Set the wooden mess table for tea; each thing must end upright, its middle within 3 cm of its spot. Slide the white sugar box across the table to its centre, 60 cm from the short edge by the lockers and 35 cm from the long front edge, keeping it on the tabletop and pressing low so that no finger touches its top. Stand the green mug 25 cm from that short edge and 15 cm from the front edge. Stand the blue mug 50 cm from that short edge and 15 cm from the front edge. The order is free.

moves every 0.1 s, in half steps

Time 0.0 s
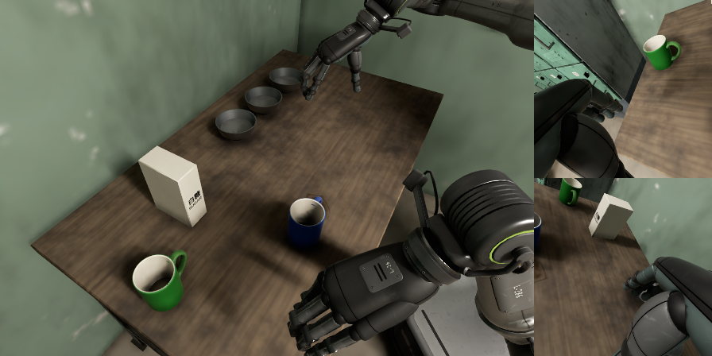C547 R544613435500600500403500476114t518487647i525624648m505625649r485625645l467623622e623577506 L529619295500600500597500523114t518513647i525376648m505376649r485375645l467377622e608629291

R504498498 L502498499
R501500488500494500500t500503501i500496501m500496500r500496500l500497501
R496502471500486500500t500505501i500495501m500495500r500495500l500497502
R491504448500474500500m500495500r500495500
R486508431500466500500t500505501i500497500m500498500l500499501
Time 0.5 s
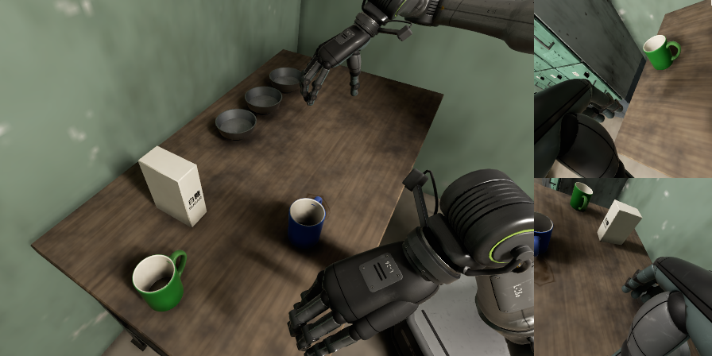C547 R542614430500600500405500467109t518492648i525619650m505619649r485620645l466620624e619584504 L529619295500600500597500523114t518513647i525376648m505376649r485375645l467377622e608629291

R482510419500458500500t500510502i500494501m500497500
R481512413501456502500t500500499i500500499m500499500 L504498498
R482512410501454502500t500497499i500502499
R481512408500454500500m500501500
R481512408500454500500
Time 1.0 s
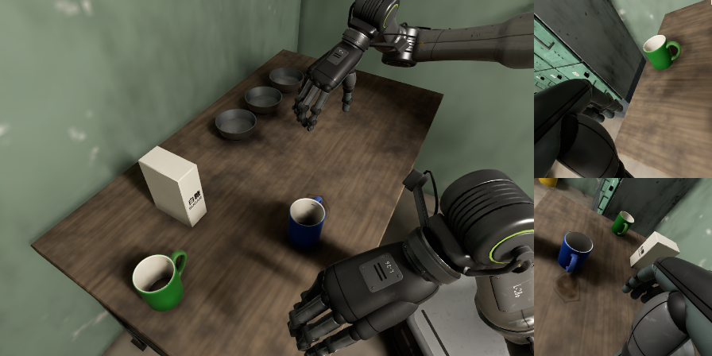C547 R538617411500600500421500438108t518493648i525618649m505618649r485619645l467619624e603607486 L529619295500600500597500523114t518513647i525376648m505376649r485375645l467377622e608629292

R481512408500454500500
R482512410500454500500
R482510410500454500500
R482510410500454500500
R482510410499454503500
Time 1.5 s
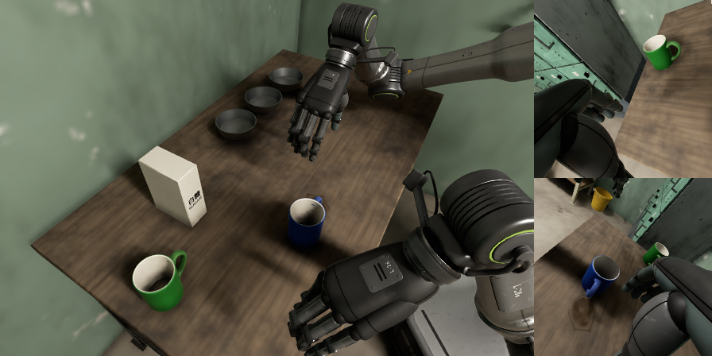C547 R533620392501600500447501415108t518493648i525618649m505619649r485619645l467619624e589621462 L529619295500600500597500523114t518513647i525376648m505376649r485375645l467377622e608629292

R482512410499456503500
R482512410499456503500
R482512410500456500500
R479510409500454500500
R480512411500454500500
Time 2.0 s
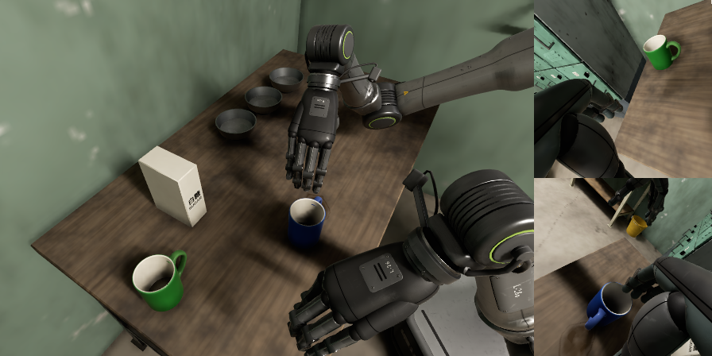C547 R528624373501600500479500402108t518493648i525618649m505619649r485619645l467619624e579626437 L529619295500600500597500523114t518513647i525376648m505376649r485375645l467377622e608629292

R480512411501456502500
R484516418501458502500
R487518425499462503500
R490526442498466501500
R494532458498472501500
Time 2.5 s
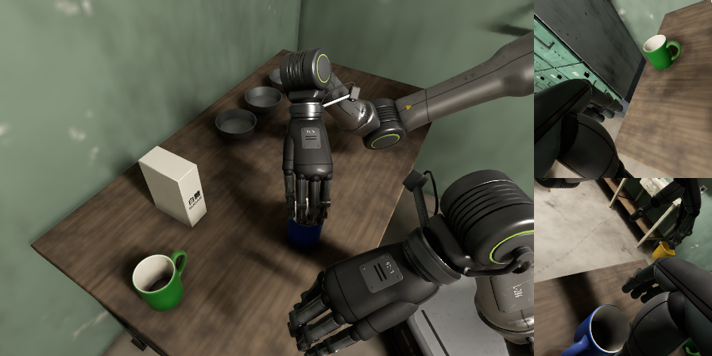C547 R525628358500600500506500400108t518493648i525618649m505619649r485619645l467619624e574626416 L529619295500600500597500523114t518513647i525376648m505376649r485375645l467377622e608629292

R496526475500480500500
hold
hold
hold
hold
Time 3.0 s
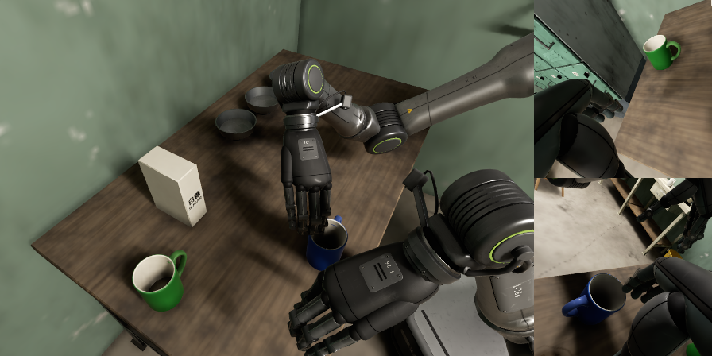C547 R524631355500600500515500401108t518493648i525618649m505619649r485619645l467619624e574626412 L529619295500600500597500523114t518513647i525376648m505376649r485375645l467377622e608629292

hold
hold
R504496498
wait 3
R518500479496500505500
R533502460492502506500
R549506442489504508500
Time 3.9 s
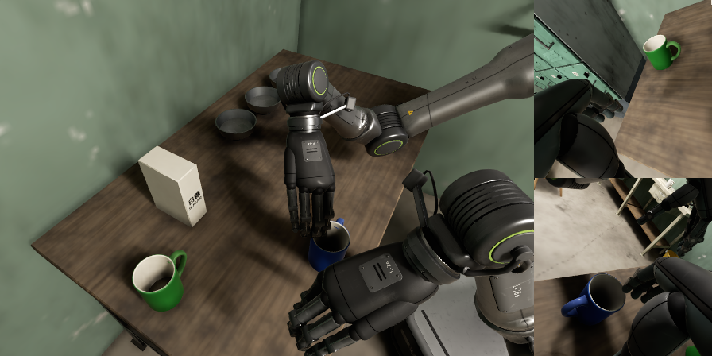C547 R526632352499600498514498401108t518493648i525618649m505619649r485619645l467619624e576628410 L529619295500600500597500523114t518513647i525376648m505376649r485375645l467377622e608629292

R552504436487506509500
R549504440489504508500
R543504448490504507500
R528502467494502506500
hold
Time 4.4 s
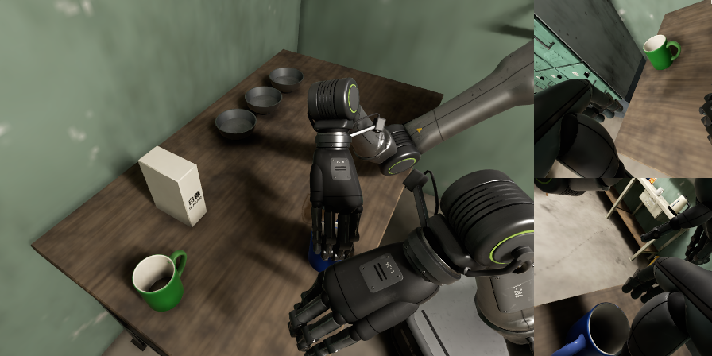C547 R535633340492599491511492401108t518493648i525618649m505619649r485619645l467619624e583637403 L529619295500600500597500523114t518513647i525376648m505376649r485375645l467377622e608629292

hold
hold
R502518499504500500500t500502500i500497500m500498500r500498500l500499501
R503540496507500501500t500506500i500493500m500495500r500495500l500496502
R502558495511500499500t500509500i500491500m500492500r500492500l500494503
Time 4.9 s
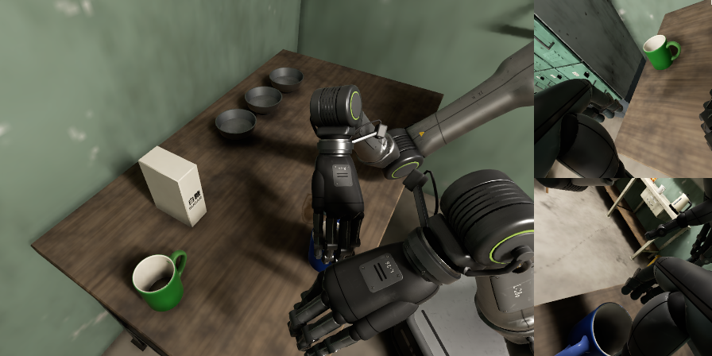C547 R535637340492599493511494401099t518497648i525613649m505615649r485616645l467617626e585638402 L529619295500600500597500523114t518513647i525376648m505376649r485375645l467377622e608629292

R502562495512500501500t500510500i500490500m500490500r500490500l501492503
R501556497510502502500t500510500i500490500m500489500r500490500l501491503
R503546496508500502500t500511500m500489500r500490500l500491502
R502528499505500502500t500501500i500494500m500495500r500495500l500491501
R503512496503500501500t500498500i500495500m500495500r500495500
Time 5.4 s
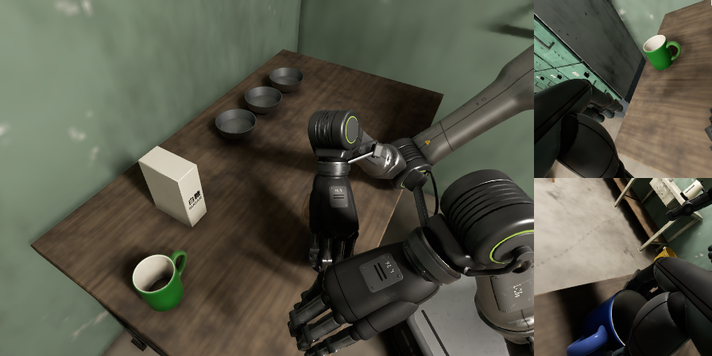C547 R535647339492600499511500401076t518507648i525600649m505601649r485602645l467601630e590643398 L529619295500600500597500523114t518513647i525376648m505376649r485375645l467377622e608629292

Rt500506500m500499500r500494500l500495500
Rt501523499i500489500m500495500
Rt502538495i500482499m500492499
Rt503538494i499480498m500490498
Rt503534494i499478497m500488498r500499500
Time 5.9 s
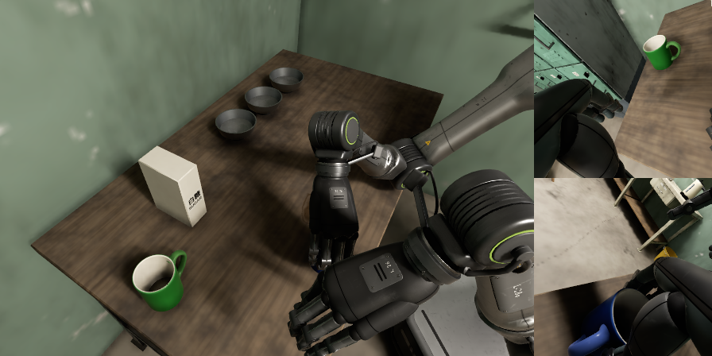C547 R535648339492600499511500401070t518512648i525600649m505600649r485596645l467598630e590643397 L529619295500600500597500523114t518513647i525376648m505376649r485375645l467377622e608629292

Rt503530496i499479498m500489498r500497500l500497500
R502498499t502526497i500483499
R503494501t501521498i500486499m501492499l500498500
R504474507t501518498i500488499m501493499
R505452518t501516499
R510438544t501515499m500493499
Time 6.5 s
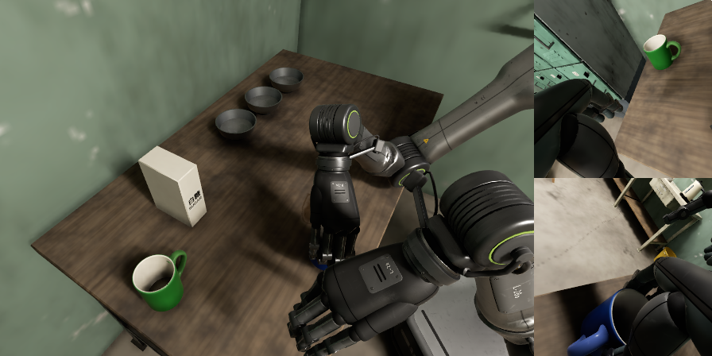C547 R535643341491600499511500401071t518511648i526599649m505600649r485593645l467595630e589642398 L529619295500600500597500523114t518513647i525376648m505376649r485375645l467377622e608629292

R516442573500498500500i499488499m500494499
R520462598t501518498i499487499m500493499
R522480610t501519498
R523494615t501520498
R522498613502498499500t501519499
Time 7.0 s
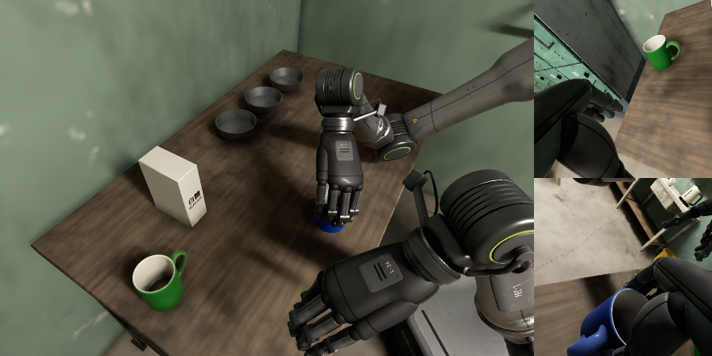C547 R539637362491600499512500401071t518511648i525599649m505599649r485593645l467595630e586639419 L529619295500600500597500523114t518513647i525376648m505376649r485375645l467377622e608629292

R520504605
R519512592
R516524568
R511532546
R506526524
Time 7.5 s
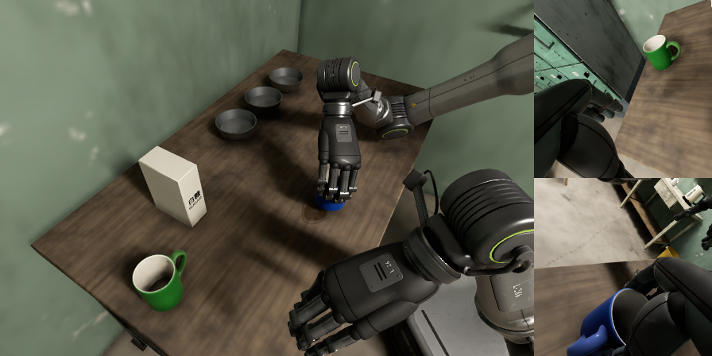C547 R542642379491600499513500401071t518510648i525599649m505599649r485593645l467595630e592639440 L529619295500600500597500523114t518513647i525376648m505376649r485375645l467377622e608629292

hold
hold
R504496498500498500500
hold
hold
R502510499
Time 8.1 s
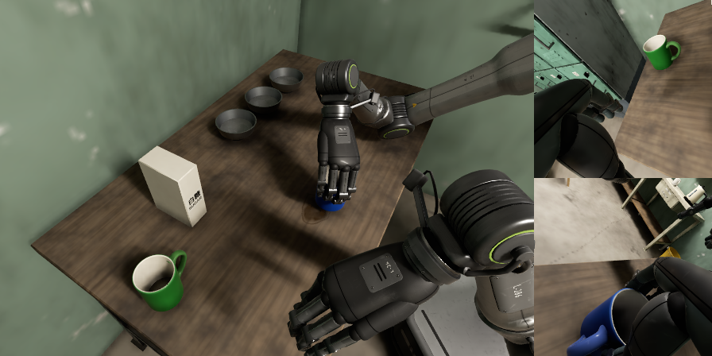C547 R542644380492600499513500401071t518510648i525599649m505599649r485593645l467595630e594639442 L529619295500600500597500523114t518513647i525376648m505376649r485375645l467377622e608629292

R502522499
R504526498
R504518498
hold
hold
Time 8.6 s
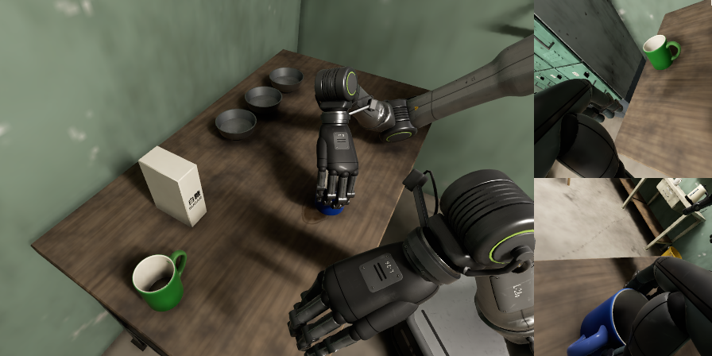C547 R542648380492600499514500401071t518510648i525599649m505599649r485593645l467595630e596642441 L529619295500600500597500523114t518513647i525376648m505376649r485375645l467377622e608629292

hold
R502502499t501514499i499491499m500495499
R502500499t500505500i500497500m500498500
R502498499t500499500i500501500m500501500
R502494499r500501500l500501500
R503474501500502500500i500501500m500501500r500502500l500502500
R502448499t500499500i500501500m500501500l500502500
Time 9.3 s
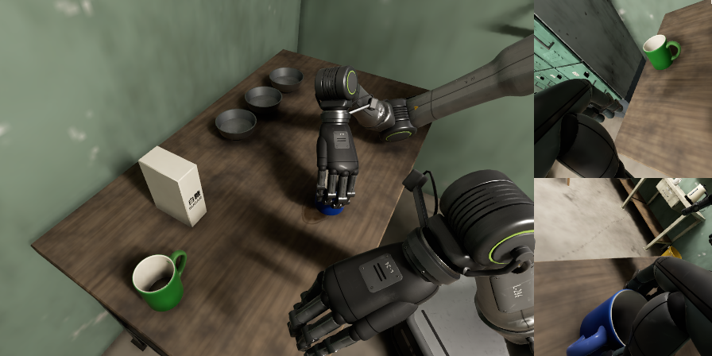C547 R542646380492600499513500401075t518508648i525601649m504601649r485595645l467597630e596641441 L529619295500600500597500523114t518513647i525376648m505376649r485375645l467377622e608629292

R499422498501510497500t500497500i500503500m500503500r500504500l500504500
R494410492501520493500t500494500i500507500m500507500r500509500l500508500
R481416481500532487500t500492500i500510500m500510500r500515500l501510500
R468428469499538485500t500491500i500510500m500511500r500516500l501512498
R454450456498542483500t500490500i500510500m500510500r500514500l500510496
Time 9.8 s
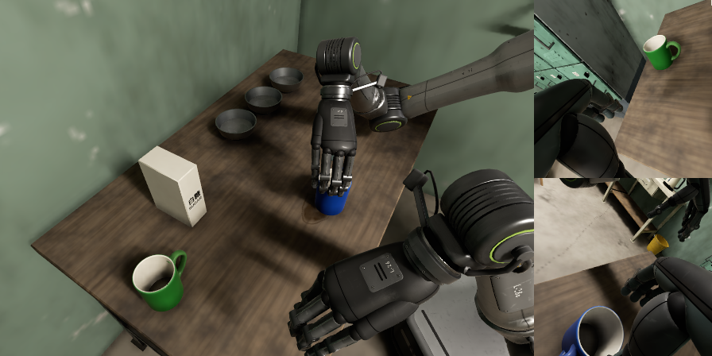C547 R539631377498600500497499400095t518499648i525612649m504612649r485610645l467609629e586632441 L529619295500600500597500523114t518513647i525376648m505376649r485375645l467377622e608629292

R446468449498544483500m500507500r500509500l499510496
R440484443498544483500
R439492442496544484500
R439498442495542487500
R439500442495542487500
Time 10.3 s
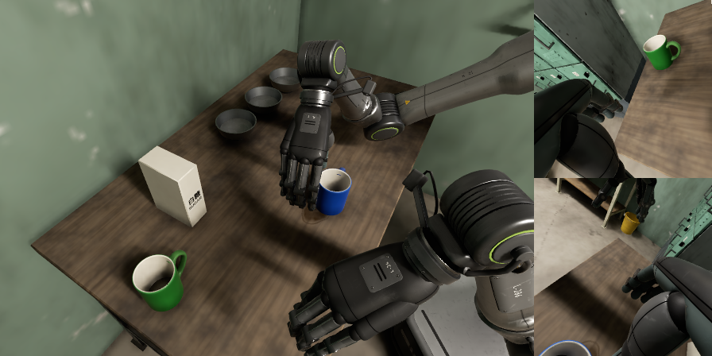C547 R527627366511599496466500406108t518492648i525618649m504618649r485619645l467618625e579629428 L529619295500600500597500523114t518513647i525376648m505376649r485375645l467377622e608629292

R439500444493544488500
R439498444491544487500
R437500445490544490500
R436500448490544490500
R436500448490544490500
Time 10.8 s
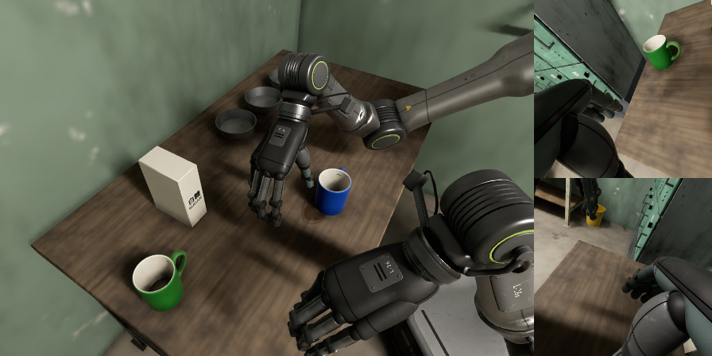C547 R514627354519597485438500422108t518492648i525618649m504618649r485619645l467618625e575626416 L529619295500600500597500523114t518513647i525376648m505376649r485375645l467377622e608629292

R435500451488544490500
R433500452488544490500
R433500454486544491500
R434500456487544493500
R432500457486544494500
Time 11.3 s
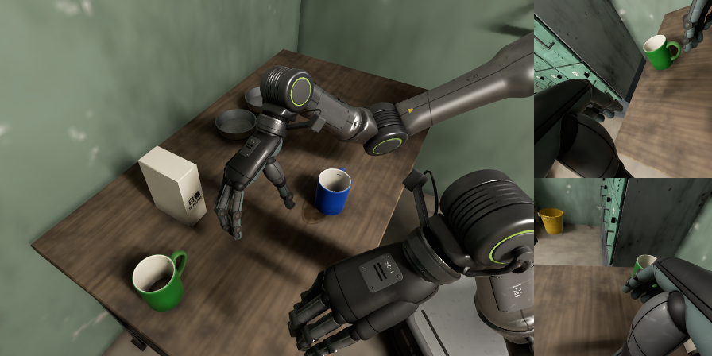C547 R497627342520593468414501449108t518492648i525618649m504619649r485619645l467618625e572623407 L529619295500600500597500523114t518513647i525376648m505376649r485375645l467377622e608629292

R431500460486544496500
R431500460485544497500
R432502461485544497500
R431500464483544498500
R429502465484544500500
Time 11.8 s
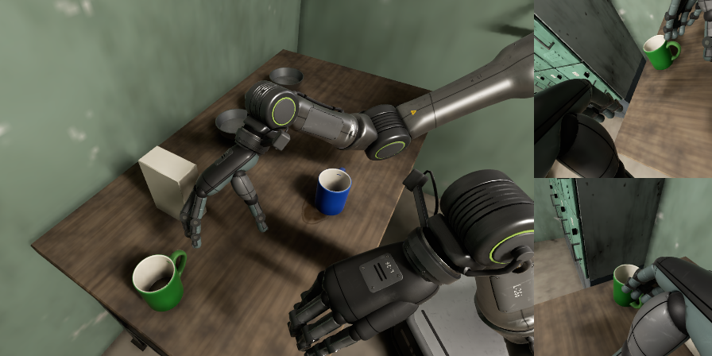C547 R481627333512587453402501478108t518492648i525618649m504619649r485619645l467618625e570619399 L529619295500600500597500523114t518513647i525376648m505376649r485375645l467377622e608629292

R430500467482544500500
R429500468483544502500
R431502469483546502500
R429500468484546504500
R431502469484546504500
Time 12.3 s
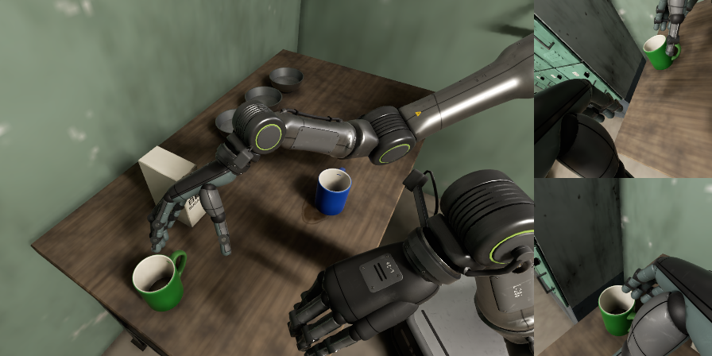C547 R466627327497581442400501507108t518492648i525618649m504619649r485619645l467618625e568614391 L529619295500600500597500523114t518513647i525376648m505376649r485375645l467377622e608629292

R430502467485544506500
R434506469485544506500
R438508469486540508500
R447514474488538507500
R462522479490532507500
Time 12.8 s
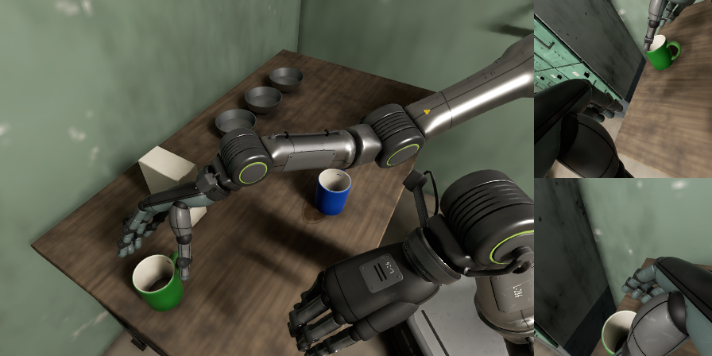C547 R450629319474573437408501539108t518492648i525618649m504619649r485619645l467618625e566606380 L529619295500600500597500523114t518513647i525376648m505376649r485375645l467377622e608629292

R476528485492526506500
R490522494496516505500
hold
hold
R505500502501502502500
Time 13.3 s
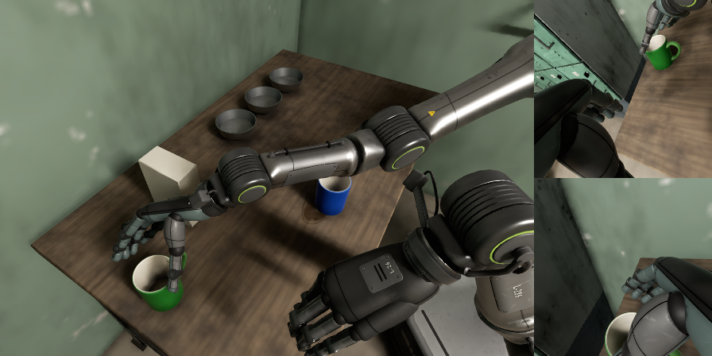C547 R447632318467571438412500547108t518492648i525618649m504619649r485619645l467618625e567604376 L529619295500600500597500523114t518513647i525376648m505376649r485375645l467377622e608629292

hold
hold
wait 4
R504494503
hold
hold
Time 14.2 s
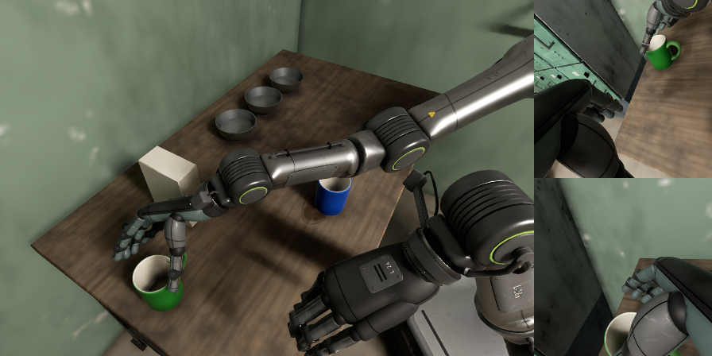C547 R447632318466571438412500548108t518492648i525618649m504619649r485619645l467618625e567605376 L529619295500600500597500523114t518513647i525376648m505376649r485375645l467377622e608629292

hold
R504498500
hold
R507508501t500503500i500496500m500497500r500497500l500497502
R509526500t500507500i500493500m500494500r500494500l500494503
R510546502t500509500i500490500m500491500r500491500l501491504
R507560501t500510500i500490500m500490500r500490500l501492503
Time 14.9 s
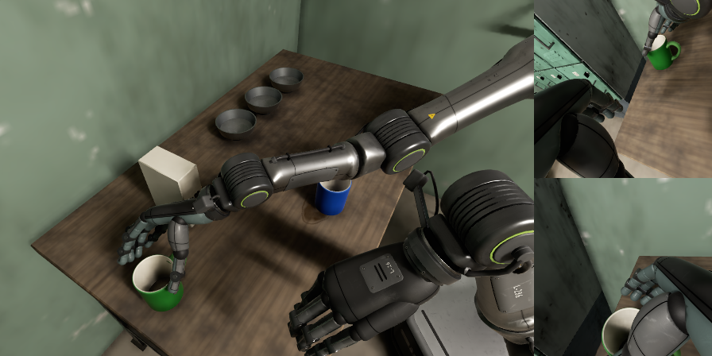C547 R447636318466571438412500548095t518499648i525611649m504612649r485613645l467612628e568606376 L529619295500600500597500523114t518513647i525376648m505376649r485375645l467377622e608629292

R505560502t500510500i500490500m500489500r500490500l500492502
R504554500t500510500i500490500m500489500r500489500l500493501
R504538500t500509500i500495500m500495500r500495500l500495500
Rt500498500i500496500m500499500r500496500l500497500
Rt500511500i500494500m500496500r500495500l500497500
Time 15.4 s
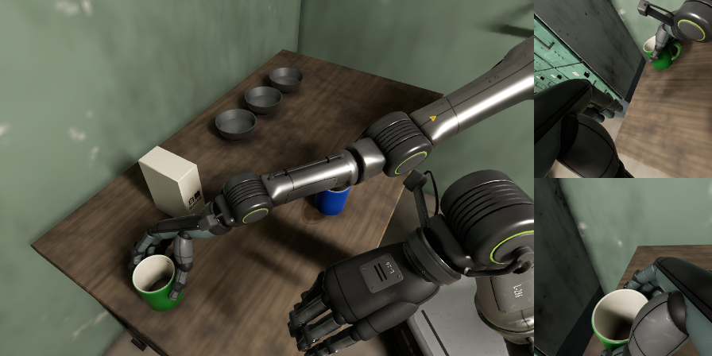C547 R447647318466571438412500548073t518510648i525599649m505601649r485600645l467601630e568607375 L529619295500600500597500523114t518513647i525376648m505376649r485375645l467377622e608629292

Rt501527497i499486499m500492499
Rt502539493i499481498m500489498l500498500
Rt501535494i499483498r500495499
R505498502t501532495i499481498m501487498l500497500
Rt500526496i499484498m501488498r500496499l500496500
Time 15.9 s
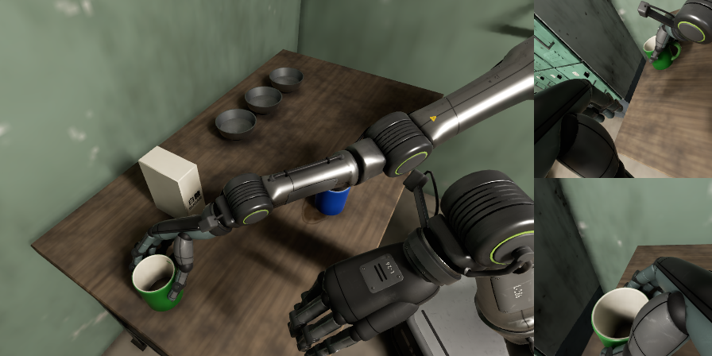C547 R447647318466571438412500548069t519513648i525598649m504601649r485598645l467598630e568607375 L529619295500600500597500523114t518513647i525376648m505376649r485375645l467377622e608629292

Rt500522497i500487499m501491499l500497500
R505498502499500498500t499518498i500489499m500492499
Rt499516498i499491499m500493499r501498500
Rt499515499i499492499
Rt499514499i499493499m500494499
R509484500r500499500
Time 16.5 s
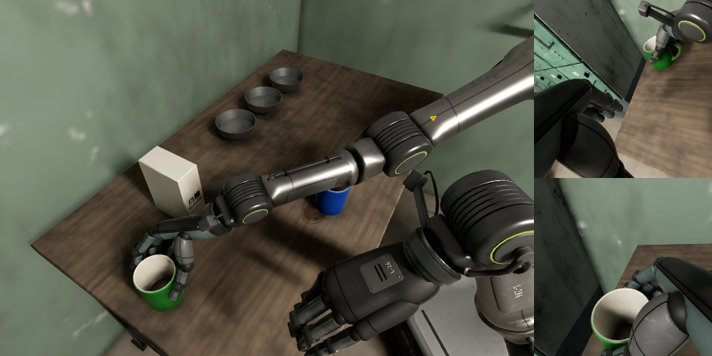C547 R447647318466571438412500548070t518510648i525597649m505600649r485597644l467594630e568607375 L529619295500600500597500523114t518513647i525376648m505376649r485375645l467377622e608629292

R517458498
R531438495i500493500
R552432491499498503500
R567438489
R584452487500496500500
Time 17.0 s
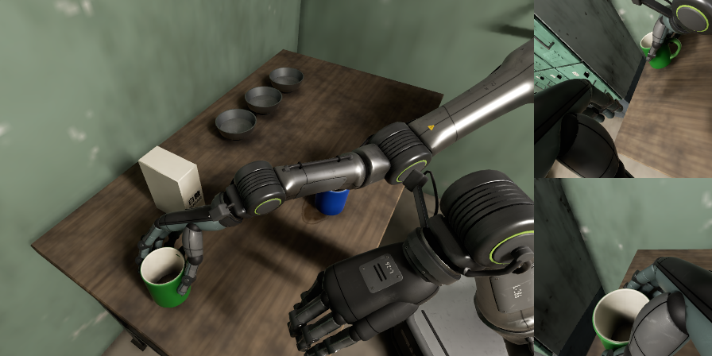C547 R455638318466571438412500548070t517510648i525597649m504600649r485597644l467594630e573616377 L529619295500600500597500523114t518513647i525376648m505376649r485375645l467377622e608629292

R595460488500496500500
R611470486
R621478493500496500500
R624484504
R625494517500494500500t502514499
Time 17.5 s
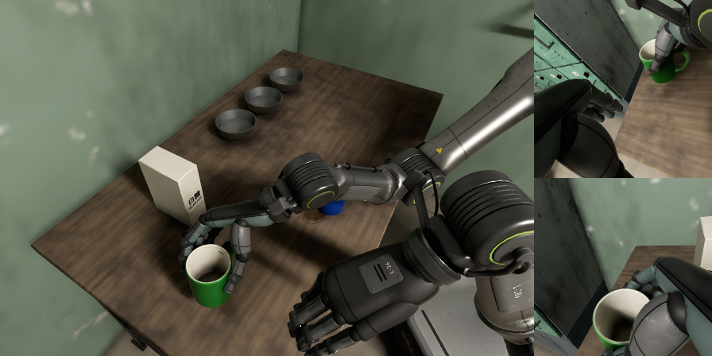C547 R477633316467571438411500546070t517511648i525597649m504600649r485597644l467594630e587634375 L529619295500600500597500523114t518513647i525376648m505376649r485375645l467377622e608629292

R624502529
R621510540500494500500
R613516546
R601524546499494498500
R584532539
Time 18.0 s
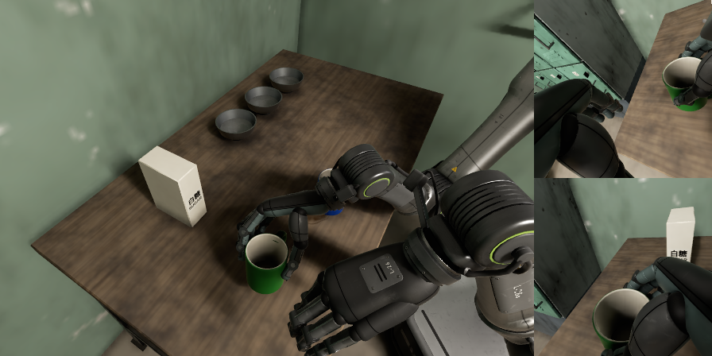C547 R502636324469571437410500544070t518510648i525597649m504600649r485597644l467594630e606650376 L529619295500600500597500523114t518513647i525376648m505376649r485375645l467377622e608629292

R562542528
R538540516
R520524508500498500500
hold
hold
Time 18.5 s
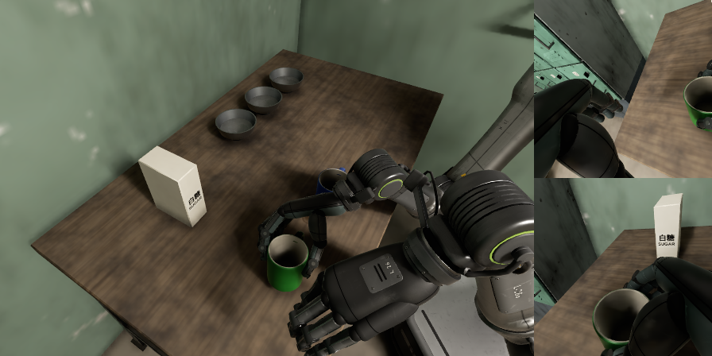C547 R510643328470571436409500542070t518510648i525597649m504600649r485597644l467594630e616656378 L529619295500600500597500523114t518513647i525376648m505376649r485375645l467377622e608629292

hold
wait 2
R500496500
R499498498
hold
hold
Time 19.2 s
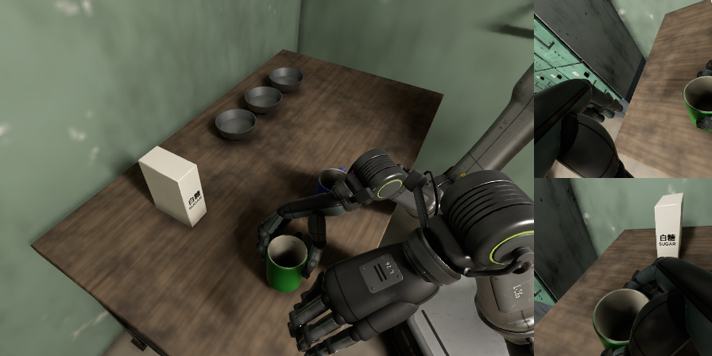C547 R510643328470571436409500542070t518510648i525597649m504600649r485597644l467594630e615656378 L529619295500600500597500523114t518513647i525376648m505376649r485375645l467377622e608629292

hold
R503508501
R504520503
R504526503
R503518501
R503508501
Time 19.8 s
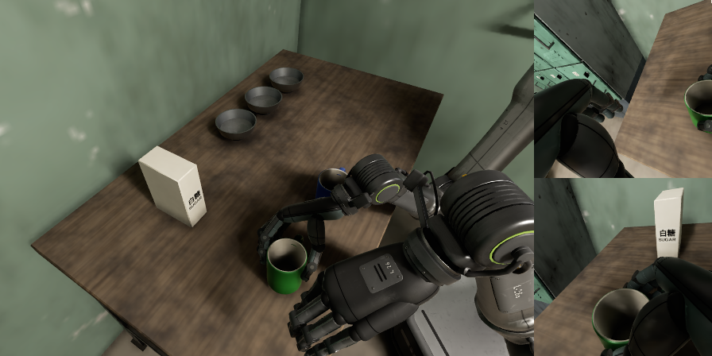C547 R510647328470571436409500542070t518511648i526597649m504600649r485597644l467594630e617657378 L529619295500600500597500523114t518513647i525376648m505376649r485375645l467377622e608629292

hold
hold
R501502502500500500500
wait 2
R503500501t499510500i499495500m500496500
Rt500504500i500498500m500499500
R503498501t500499500i500501500m500501500r500501500
R503494501l500501500
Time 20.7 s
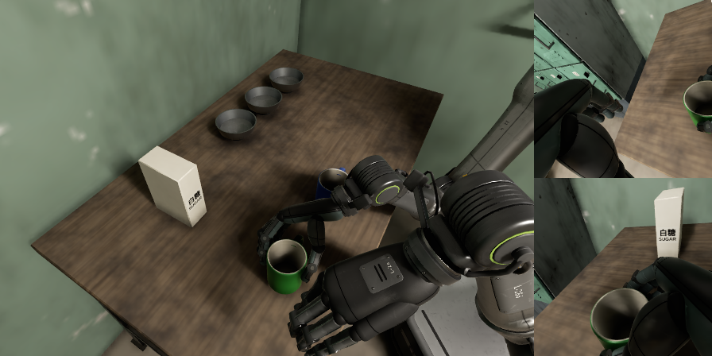C547 R510647328470571436409500542072t519509648i526598649m505600649r485597644l467594630e618657378 L529619295500600500597500523114t518513647i525376648m505376649r485375645l467377622e608629292

R503472501i500501500m500501500r500502500l500502500
R500446500t500499500i500501500m500501500r500502500
R495416498t500497500i500503500m500503500r500504500l500504500
R483402498t500494500i500508500m500506500r500508500l500509500
R455410497t499491500i499511500m500509500r500511500l501510500
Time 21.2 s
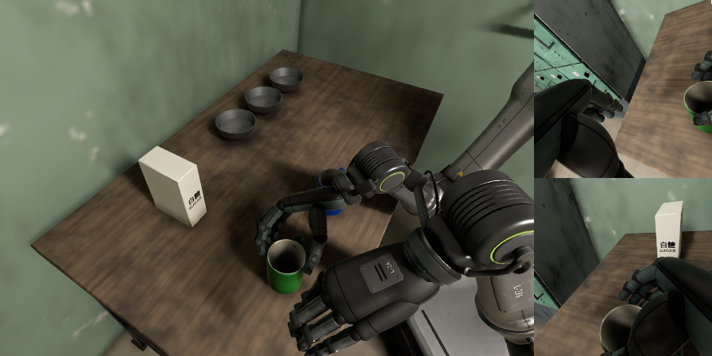C547 R509636328470570436409500542080t519505648i526602649m505604649r485603644l467601630e611654378 L529619295500600500597500523114t518513647i525376648m505376649r485375645l467377622e608629292

R426432496500500500500t499491500i499511500m500510500r500512500l500514496
R409462494496506500500t499491500i499511500m500511500r500511500l500512495
R404480494490516503500t500494500i500508500m500508500r500508500l500508497
R409494494482526505500t500497500r500505500l499508497
R415498493479534507500l499506497
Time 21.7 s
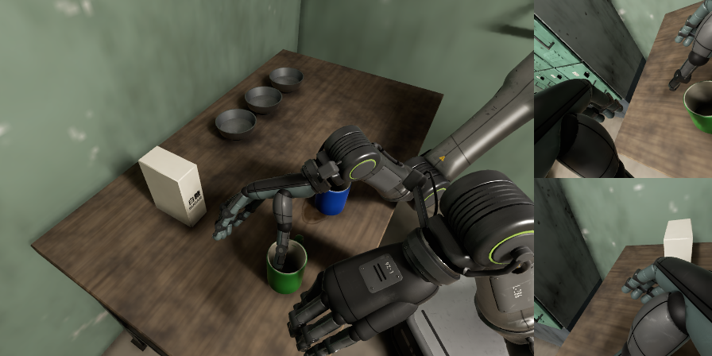C547 R490627327465567435413502548108t518493648i525618649m505618649r485619645l467616626e594643381 L529619295500600500597500523114t518513647i525376648m505376649r485375645l467377622e608629292

R419504493476536506500
R421506492474538507500
R421512492474538507500
R421514492474540507500
R423520491476540506500
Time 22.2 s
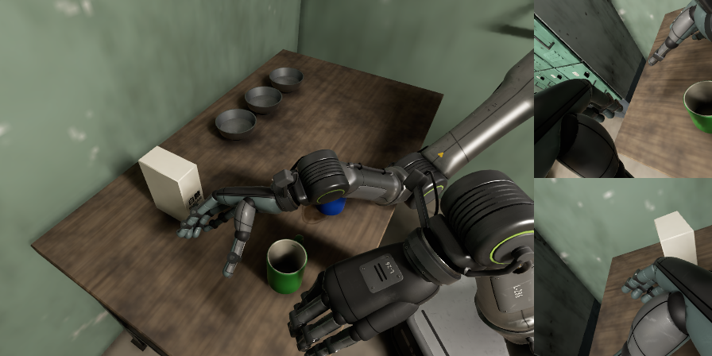C547 R471628325445554436428510569108t518493648i525618649m505619649r485619645l468616626e589637377 L529619295500600500597500523114t518513647i525376648m505376649r485375645l467377622e608629292

R423524491476540506500
R426530492476538506500
R427532491476538506500
R434534492478536505500
R442532493480532504500
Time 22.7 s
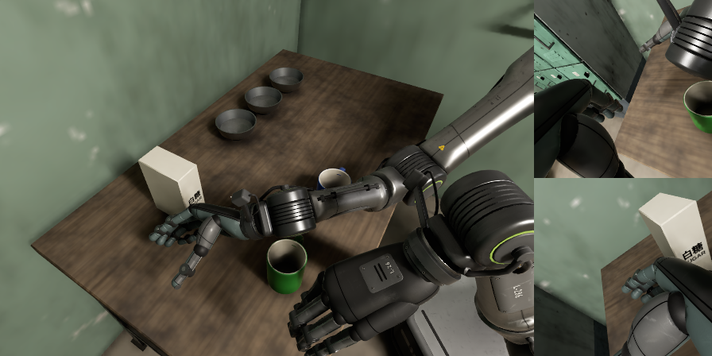C547 R455633324429542444447520582108t518493648i525618649m505619649r485619645l468616626e581625371 L529619295500600500597500523114t518513647i525376648m505376649r485375645l467377622e608629292

R453528493482528505500
R463524495486522503500
R476520497490518503500
R488512499494510501500
hold
